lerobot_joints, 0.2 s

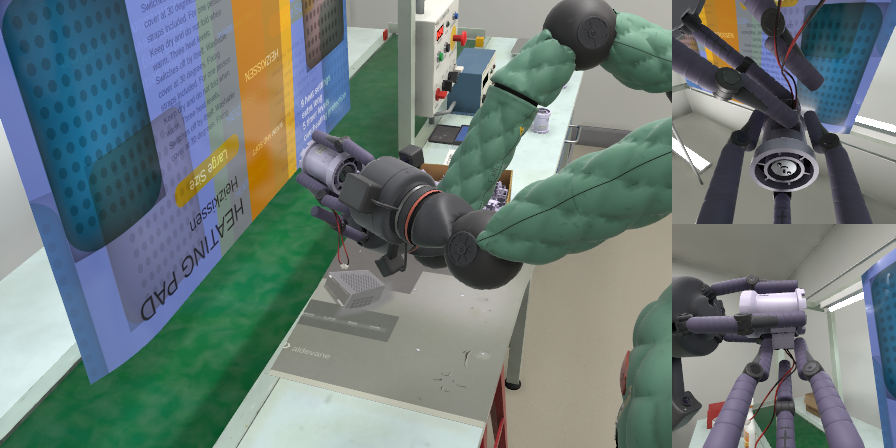R joints -23 42 22 94 141 94 -26, 562 203 492, 38 68 62, 60 -70 39, 25. L joints 13 -13 23 117 118 47 -122, 568 198 539, 88 -48 2, 42 75 -51, 48. Torso joints 231. Camera 259 896 937, 33 -78 -54, -93 -36 -5
{"right_j1.pos": -23.3, "right_j2.pos": 41.8, "right_j3.pos": 22.4, "right_j4.pos": 93.9, "right_j5.pos": 140.6, "right_j6.pos": 94.1, "right_j7.pos": -25.7, "right_grip.pos": 25, "left_j1.pos": 12.9, "left_j2.pos": -12.9, "left_j3.pos": 23.4, "left_j4.pos": 116.5, "left_j5.pos": 118.2, "left_j6.pos": 46.7, "left_j7.pos": -122.1, "left_grip.pos": 47, "t1.pos": 230.7}

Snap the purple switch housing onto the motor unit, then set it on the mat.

{"right_j1.pos": -23.9, "right_j2.pos": 40.9, "right_j3.pos": 21.8, "right_j4.pos": 93.8, "right_j5.pos": 141.2, "right_j6.pos": 93.4, "right_j7.pos": -25.1, "right_grip.pos": 0, "left_j1.pos": 13.0, "left_j2.pos": -12.6, "left_j3.pos": 23.8, "left_j4.pos": 116.8, "left_j5.pos": 118.2, "left_j6.pos": 46.5, "left_j7.pos": -122.4, "left_grip.pos": 38, "t1.pos": 230.7}
